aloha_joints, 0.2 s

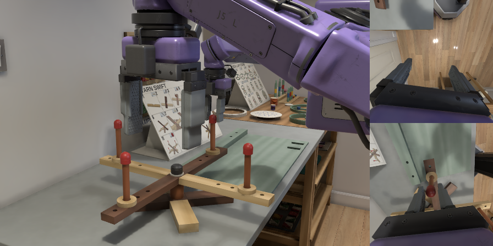R joints 70 50 105 112 -63 -117 15, 460 -174 214, 0 0 -100, -100 9 0, 34. L joints 115 120 92 127 25 158 -163, 260 500 354, 0 0 -100, -98 21 0, 94. Torso joints 825. Base. Camera 7 935 490, 43 -87 -24, -89 -45 0
[2.011, 2.098, 1.606, 2.223, 0.441, 2.764, -2.852, 1.00, 1.230, 0.870, 1.841, 1.962, -1.091, -2.038, 0.255, 0.36, 0.825, 0.000, 0.000, 0.000]

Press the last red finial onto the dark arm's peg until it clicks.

[2.011, 2.098, 1.605, 2.223, 0.441, 2.763, -2.851, 1.00, 1.225, 0.872, 1.841, 1.963, -1.098, -2.033, 0.251, 0.36, 0.826, 0.000, 0.000, 0.000]
